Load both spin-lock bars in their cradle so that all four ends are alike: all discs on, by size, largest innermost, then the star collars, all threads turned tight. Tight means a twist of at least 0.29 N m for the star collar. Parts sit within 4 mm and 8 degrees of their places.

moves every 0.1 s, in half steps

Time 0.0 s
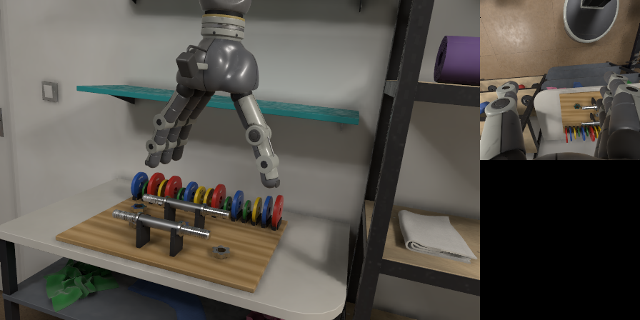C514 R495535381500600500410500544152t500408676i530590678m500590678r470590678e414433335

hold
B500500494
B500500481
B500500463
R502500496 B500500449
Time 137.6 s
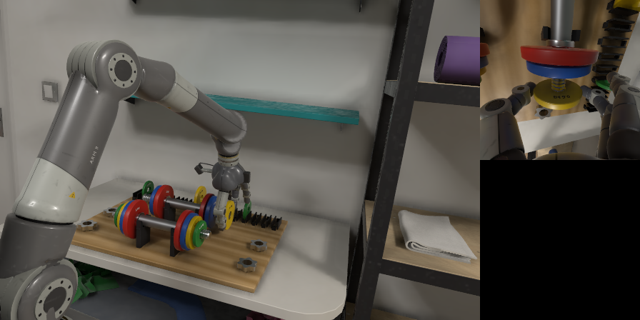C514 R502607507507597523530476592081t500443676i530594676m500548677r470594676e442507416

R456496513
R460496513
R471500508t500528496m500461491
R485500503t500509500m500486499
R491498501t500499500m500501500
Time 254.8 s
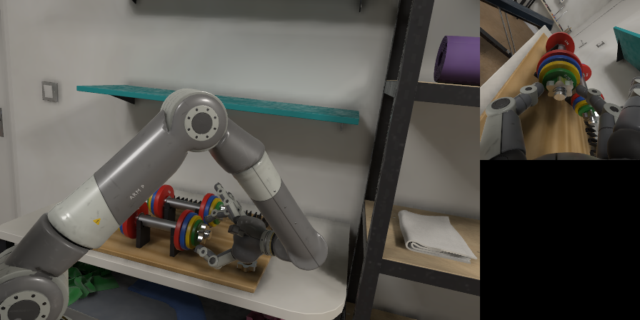C514 R490609469417519552520423561058t500458676i530624657m500539678r470624657e483524408

R502500499514500495500t500512500m500488500e510502483
Rt500512500m500487500
Rt500512500m500487500
Rt500504499i500499501m500493498
Rt500512495i500494505m500481492r500494505
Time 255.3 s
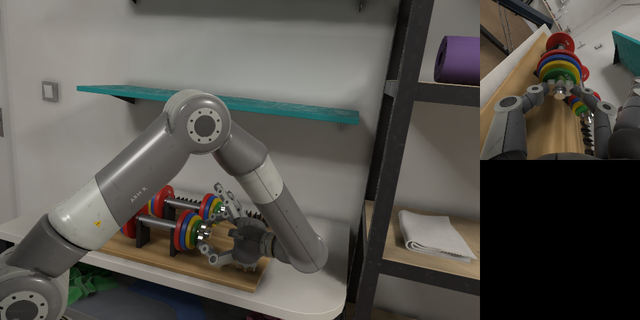C514 R490609469417518553518419556037t500468677i530624657m500528679r470624657e485524405

Rt500521491i500493506m500467485r500493506
R499500498498500501500t500523491i500492506m500466485r500492506
R501500497486500505500t500525490i500492506m500463482r500492506e501500497
R500502500472500509500t500528489i500492506m500459479r500492506
R500502500466500511500t500529489i500492505m500457478r500492505
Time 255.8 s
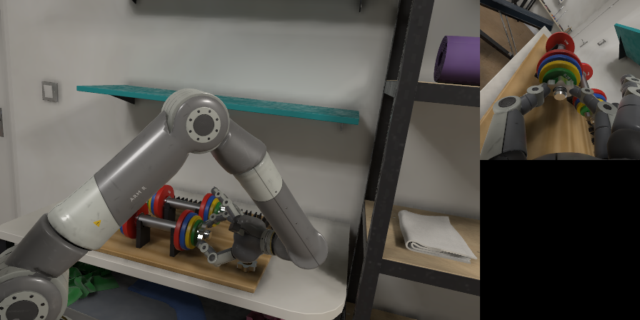C514 R490609469416521550522429567033t500470675i530612667m500527678r470612667e484524406

R502502499464500511500t500528489i500492505r500492505
R502504499464500511500i500492505r500492505
R503504501465500512500i500492505m500456478r500492505
R503506501465500512500i500492504r500492504
R503506501464500511500i500493503r500493503
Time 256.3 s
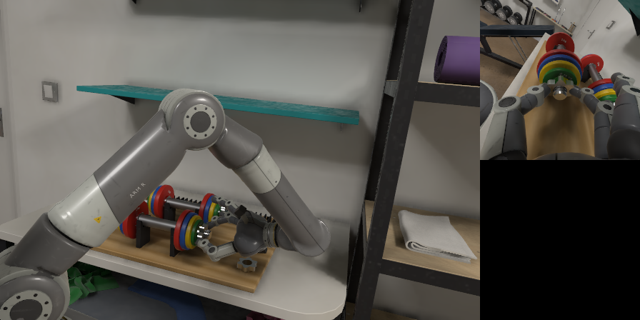C514 R490609469414527542528457586033t500471675i530599674m500527678r470599674e482524411

R503506501462500512500
R503506501462500512500i500496502r500496502
R503506501462498512500
R501506502462498512500
R501506502462500512500
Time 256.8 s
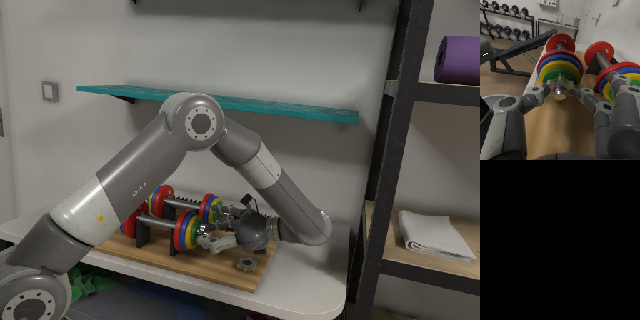C514 R490609470411530533531487594033t500470675i530594676m500527677r470594676e481526415

R501506502464500511500e498514526
R501506502476498507500
hold
R502506499
R502506499496500501500
R502506499494500502500
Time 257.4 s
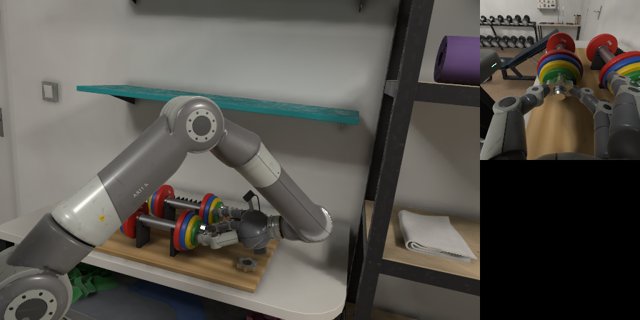C514 R490609470409530528531503595033t500470675i530594677m500526677r470594677e481528418

R502506499483500504500
R502506499476500507500
R500506500482500505500
hold
hold
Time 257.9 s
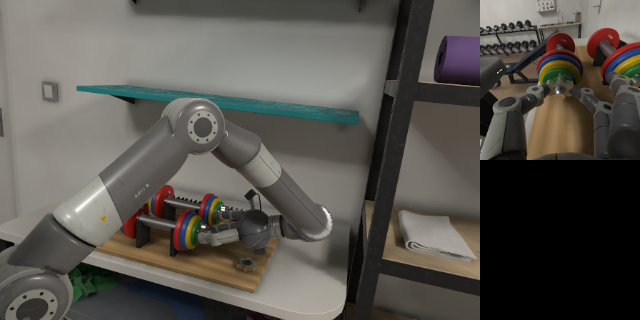C514 R490609470408530526531514594033t500470675i530594677m500526677r470594677e482529419

hold
hold
R501502497t500515495m500477491
R501500497t500499500m500499500
R502498499t500498500m500501500
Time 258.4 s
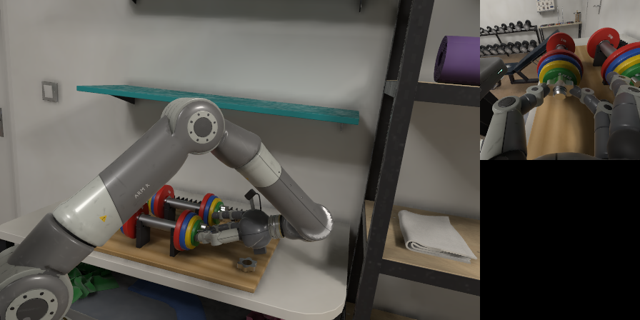C514 R490609470408530525531515594035t500469675i530594677m500528678r470594677e481529419

Rt500497500m500502500
R500500500t500497500m500502500
Rt500492500i500509496m500508500r500509496
Rt500487500i500519490m500514500r500519490
Rt500491500i500523486m500511500r500523486
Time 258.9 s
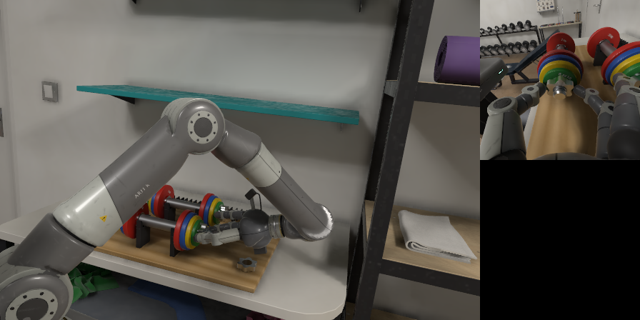C514 R490609470408530525531516594057t500459675i530608670m500539678r470608670e481529419

Ri500518487r500518487
R503500498i500511491r500511491
R523496491498502497500i500510492r500507494
R544492487496506491500i500509492
R541494486492510481500i500506495r500503498
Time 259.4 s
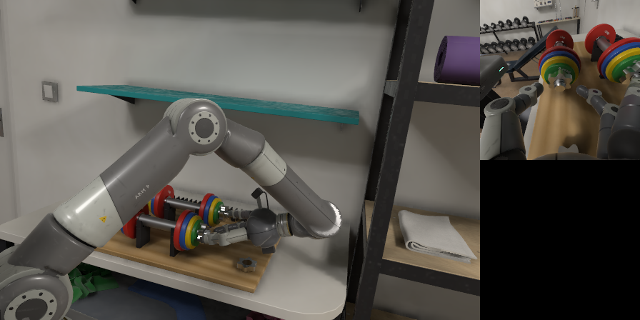C514 R496608467410536527534516593063t500456675i530623658m500542678r470623658e482529418

R526500489489514474500i500501499
R519502492488516472500i500503497
R519502492488516472500i500501499e447466512
R522504492488516469500
R520504494488514469500
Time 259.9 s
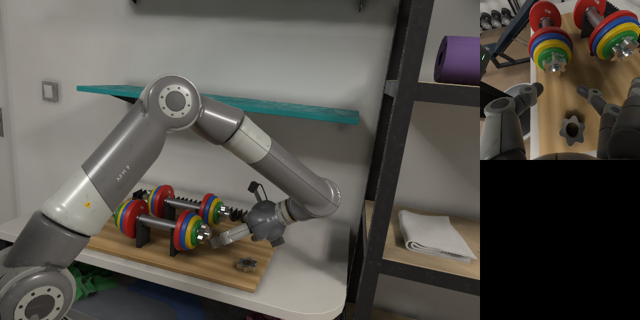C514 R502609466426559533550515585063t500456675i530625657m500542678r470624657e470520420

R523504491487514470500
R525506490487516470500
R525508490488516469500
R529508490488516469500
R535510488487516470500
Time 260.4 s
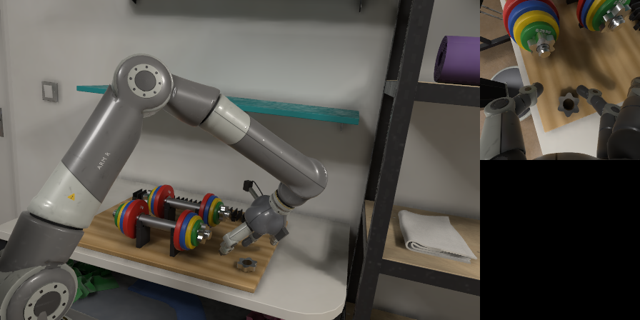C514 R510611463451580535566508575063t500456675i530625657m500542678r470624657e457513418

R539514486488514472500
R541514486490512475500
R541514486492510478500
R526508492496506488500
R508502497
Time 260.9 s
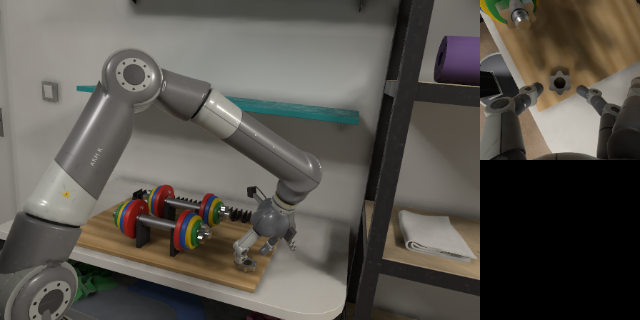C514 R521615460471590532575500567063t500456675i530625657m500542678r470624657e453511418

hold
hold
hold
R495516506500496500500e500508514
R491530511500490500500
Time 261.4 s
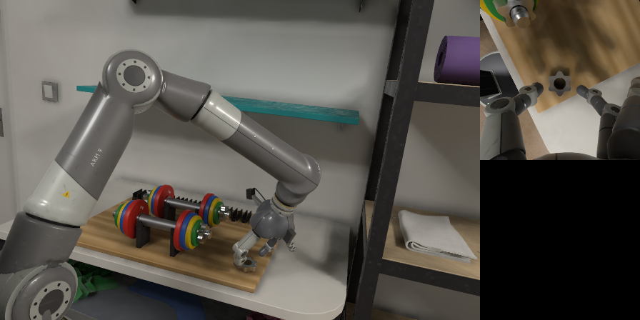C514 R520617460471590531573500568063t500456675i530625657m500542678r470624657e453511419

R489532512498490501500
R493524507499492498500t500504500m500496500
R493516505t500511500m500488500
R495508503500498500500t500511500
Rt500511500m500488500
